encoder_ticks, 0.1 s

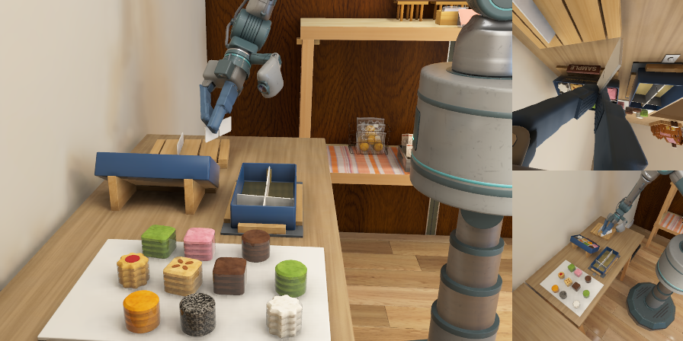R joints -14 49 107 -97 -41 35, 553 302 111, 6 69 -72, -100 9 0, 1. Torso joints 307. Base. Camera 39 1263 416, 37 -86 -35, -92 -39 0
1883,2608,3265,948,1580,2448,1,307,0,0,2048

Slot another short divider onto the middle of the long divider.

1836,2575,3349,1151,1636,2373,0,307,0,0,2048
